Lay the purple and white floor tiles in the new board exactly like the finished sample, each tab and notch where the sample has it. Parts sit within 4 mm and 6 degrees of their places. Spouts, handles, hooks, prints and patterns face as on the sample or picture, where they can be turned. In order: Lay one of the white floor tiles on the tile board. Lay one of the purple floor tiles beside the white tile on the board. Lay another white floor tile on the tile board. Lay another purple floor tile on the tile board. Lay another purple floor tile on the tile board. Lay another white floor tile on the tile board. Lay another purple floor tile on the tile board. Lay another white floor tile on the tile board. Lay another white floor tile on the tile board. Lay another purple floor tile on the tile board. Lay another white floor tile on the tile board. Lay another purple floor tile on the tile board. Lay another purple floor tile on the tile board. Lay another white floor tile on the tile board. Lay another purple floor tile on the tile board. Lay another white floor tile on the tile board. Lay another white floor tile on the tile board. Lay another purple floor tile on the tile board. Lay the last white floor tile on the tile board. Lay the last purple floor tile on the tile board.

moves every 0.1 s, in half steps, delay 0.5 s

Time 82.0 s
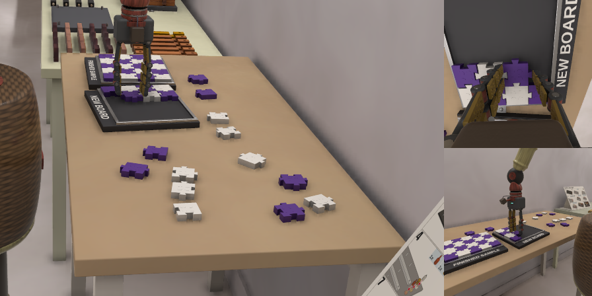C522 R452644703500600500405500468055e410489659

R517472438500504500500
R529476404500508500500
R536482382500510500500
R540488373500510500500
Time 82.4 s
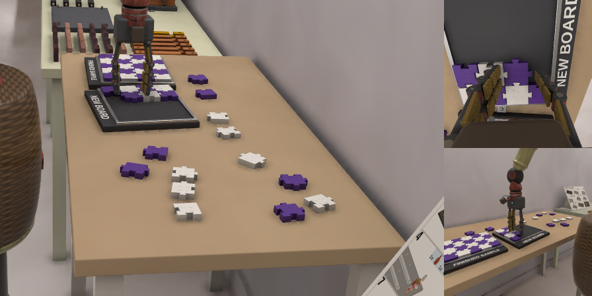C522 R452643703500600500405500468061e409488658

R540494371498510500500e523488446
R538498370498510500500
R540498373498510498500
R540498371498510498500
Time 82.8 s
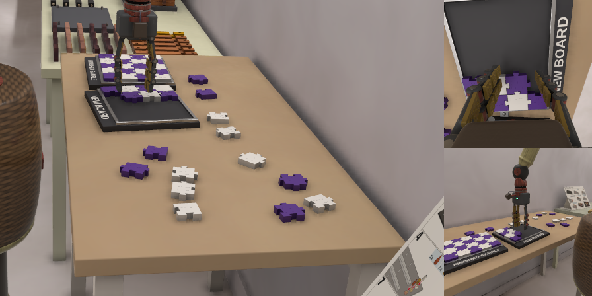C522 R455639692500600500404500471061e409484651

R540498371498510498500
R540498369498510500500
R540498371496510500500
R540496371496512500500
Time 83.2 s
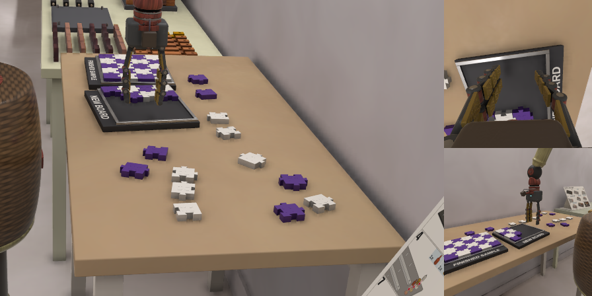C522 R463638667499600501403500478061e412481639

R540498371496512498500
R542504369498510498500
R542510371498510500500
R542518371498510500500
